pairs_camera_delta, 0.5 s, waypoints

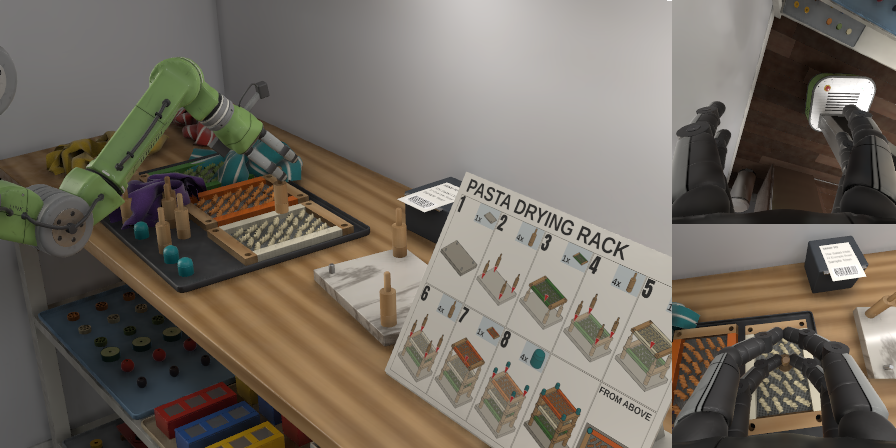R -92 -105 1868, 66 50 56, 45 35 -83, 0, tips 18 -7 146, 18 6 146, -18 12 147, -18 -10 147. L -907 -60 2052, 5 91 41, 81 20 -55, 126, tips 18 74 147, 18 -74 147, -18 -74 147, -18 74 147. Base. Camera 803, -5 -91 -41

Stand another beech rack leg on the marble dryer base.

R: position x=+62 y=+53 z=-117 rotation rx=-0.2 ry=+0.2 rz=+0.0 thumb thumb_x=+0 thumb_y=+2 thumb_z=-1 index index_x=+0 index_y=-4 index_z=-1 middle middle_x=+0 middle_y=-7 middle_z=-2 ring ring_x=+0 ring_y=+7 ring_z=-3 | L: position x=+0 y=+0 z=+0 rotation rx=+0.1 ry=+0.0 rz=+0.0 | base forward=+0 left=+0 turn_left=+0.0
